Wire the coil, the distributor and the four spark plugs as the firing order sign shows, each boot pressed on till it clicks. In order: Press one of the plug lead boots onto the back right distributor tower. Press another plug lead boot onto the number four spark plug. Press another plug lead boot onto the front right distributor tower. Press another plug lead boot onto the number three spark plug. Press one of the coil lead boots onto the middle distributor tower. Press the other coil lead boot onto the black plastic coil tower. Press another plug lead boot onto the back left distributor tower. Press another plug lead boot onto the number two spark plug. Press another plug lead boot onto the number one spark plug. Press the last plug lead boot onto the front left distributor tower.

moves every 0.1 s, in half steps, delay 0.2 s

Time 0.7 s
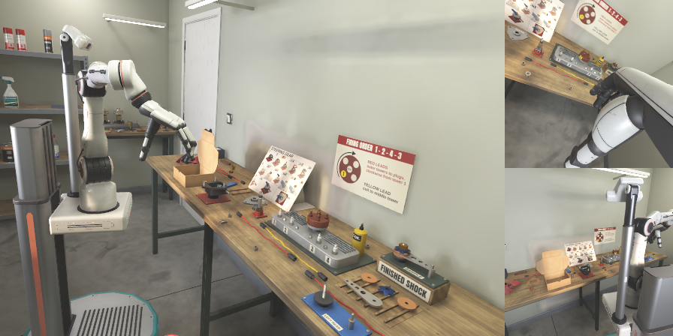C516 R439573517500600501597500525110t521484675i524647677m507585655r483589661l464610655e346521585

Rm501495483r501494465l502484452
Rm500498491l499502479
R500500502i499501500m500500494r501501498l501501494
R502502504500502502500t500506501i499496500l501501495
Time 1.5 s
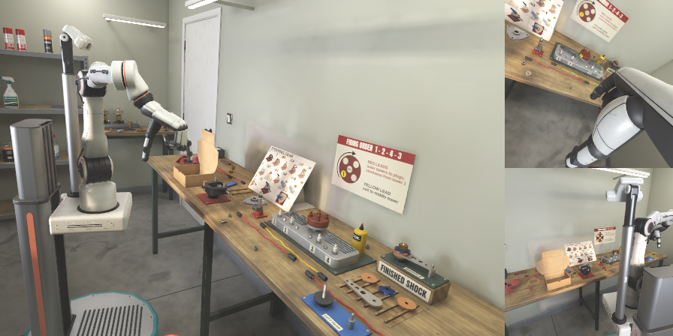C516 R440575519496600502597504522081t522495677i521633678m509562606r486557594l470555585e346521585

R533536545502522522500t500513500i500488500
R535540546500524520500t500513500i500489500
R538540550498526518500t500512500i500488495
R540540552496526517500t500510499i500488489
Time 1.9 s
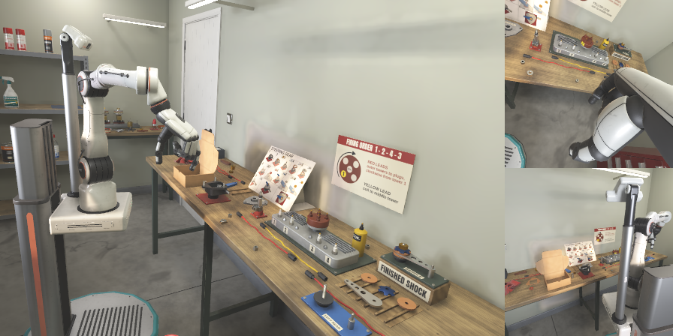C516 R446583528480598506598520506058t522511677i521619678m509562606r486557594l470555585e348521583

R540542554494528517500t500509494i501488482
R540546554493528513500t500510486i502489483
R540546554491528509500t501509484i502491490
R540544556488528505500t500503491i501497496
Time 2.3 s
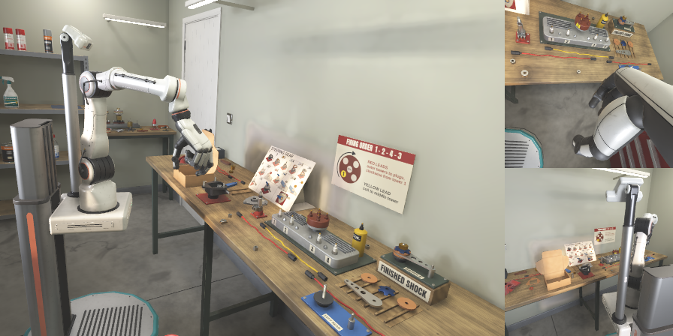C516 R455593540468594508593533485036t522525670i523601660m509562606r486557594l470555585e352521583

R543546560486530502500t501505491i500498500
R543550562486530498500t501504494i500499500
R543552564485528496500
R545552566485528492500t500503498
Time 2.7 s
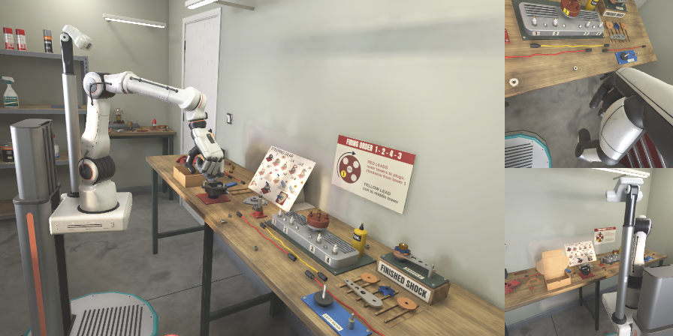C516 R464603552466594506586534461026t523532656i524597657m509562606r486557594l470555585e356522583

R545552566485526488500t500503500
R546554568486524483500
R545556566488524479500t501502500
R545556566491522477500
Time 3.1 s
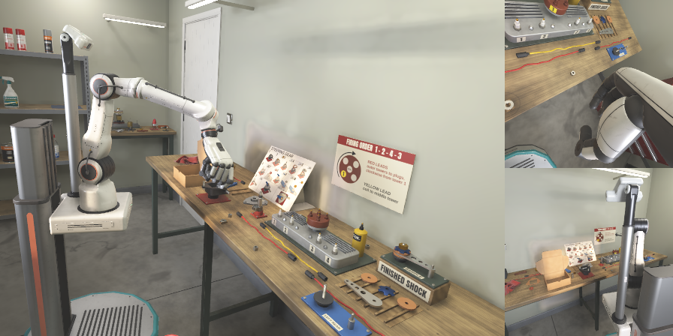C516 R475615566474596501578522442023t523535655i524597657m509562606r486557594l470555585e362523585

R545554566493520475500
R543554564497518472500
R543554564499516470500
R543554564503514470500
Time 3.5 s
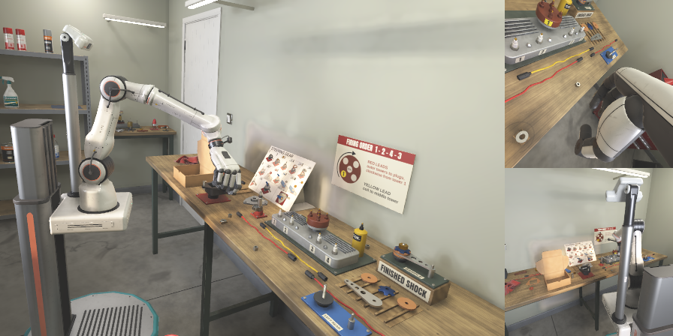C516 R486628580491600497570505429022t524536655i524597657m509562606r486557594l470555585e369525589

R545556564507514469500
R543556562511514469500
R543556562513512470500
R540552558515510472500
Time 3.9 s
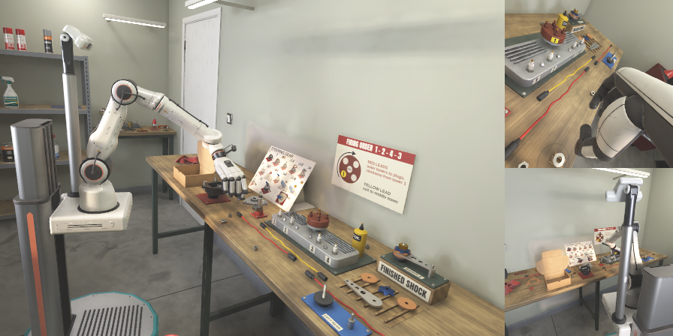C516 R498640594513599500562492422022t524536655i524597657m509562606r486557594l470555585e378528595

R538546550515510474500
R528534537514508480500
R518522522511504487500
R509510509507502491500
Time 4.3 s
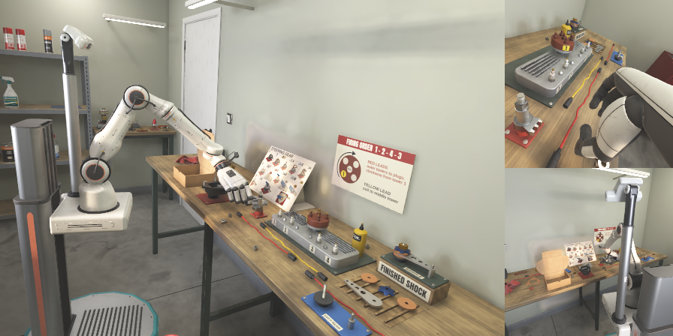C516 R507650606530595508555489417022t524536655i524597657m509562606r486557594l470555585e386533600

hold
hold
hold
hold
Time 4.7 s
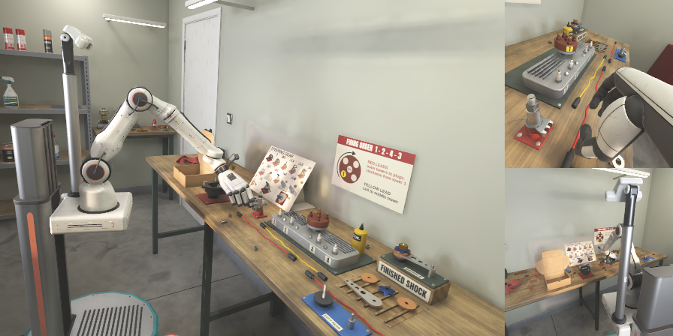C516 R509652608534593510554490416022t524536655i524597657m509562606r486557594l470555585e388533600

hold
R498496496
hold
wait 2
R500514498500502500500t499496500i499503500
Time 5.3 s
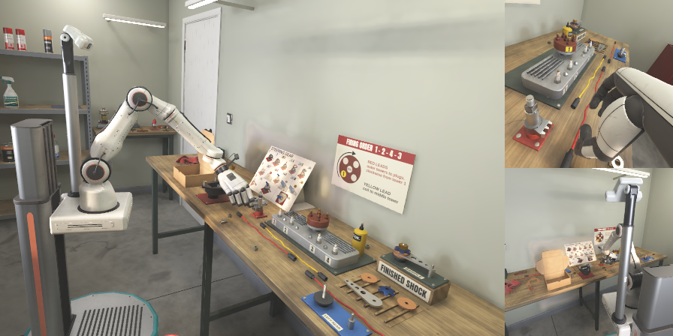C516 R509652608534593510554490416022t524536655i524597657m509562606r486557594l470555585e387533600

R502532498500504500500t496491508i498509508
R502546498500504500500t496489516i498514518
R502546498t499489519i499507516
R500536498i500503509
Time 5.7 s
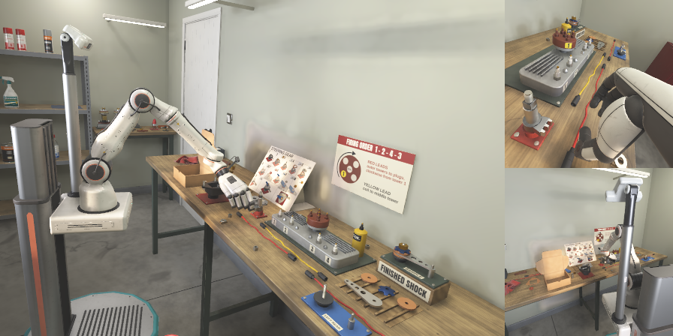C516 R509658607534594510552490415035t521528663i522607666m509562606r486557594l470555585e391536602

R498522498t501496505i500501503
R498508500t500496502
R498502500500502500500t500498500
Rt500499498
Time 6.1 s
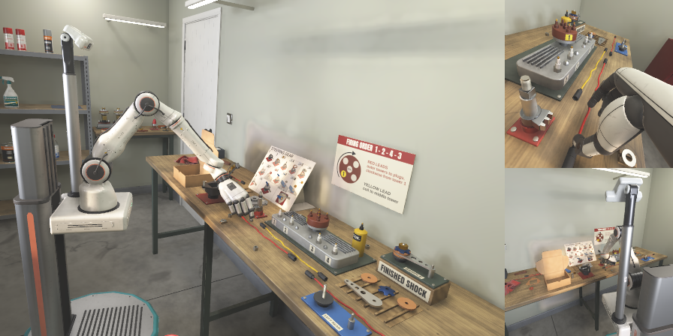C516 R510664607534594509552490415043t522522676i521611676m509562606r486557594l470555585e394538603

hold
R498500498t499500498
Rt499500500
Rt500500501
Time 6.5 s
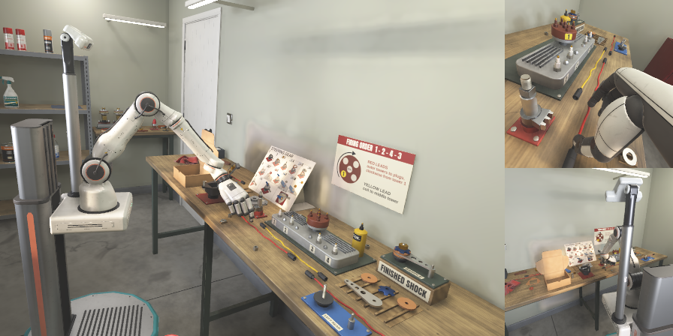C516 R510664607534594509551490415044t522521674i521612676m509562606r486557594l470555585e395538603

R496498502t498500502
R491498511t500499502
R484500522t498498501
R477500533t498498500
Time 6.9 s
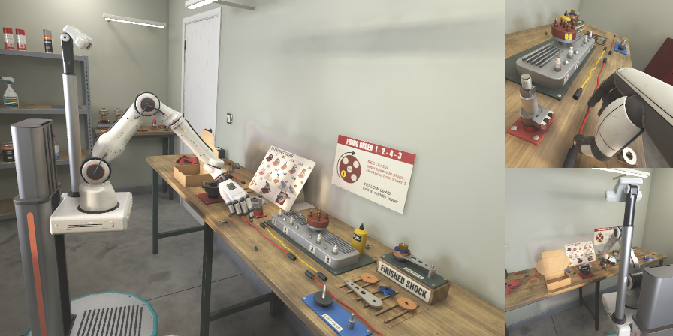C516 R509664608534594509551490415043t521523675i521612676m509562606r486557594l470555585e394538603

R472500543
R471500547t500498499
R469500548t500498499
R471500545t500498499
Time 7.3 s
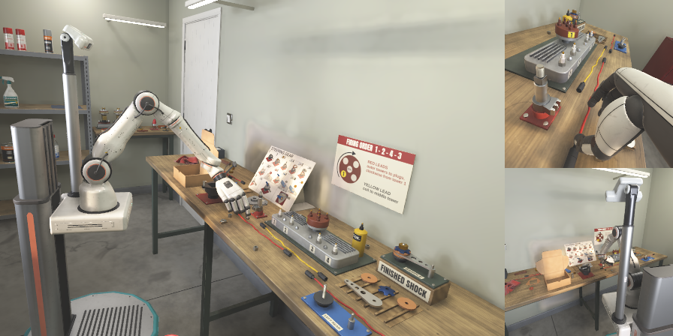C516 R504664617534593509551490414041t520524675i521612676m509562606r486557594l470555585e392537607

R478500535t500500499
R486498518t500501499
R493498507t498501500
hold
